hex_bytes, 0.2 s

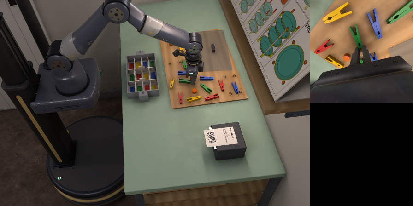R 92 1057 983, 1 100 1, 25 -1 97, 10. Base. Camera 1922, -6 77 63, 100 8 0

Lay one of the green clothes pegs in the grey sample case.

80F7FF73E80280381DEBA800800800
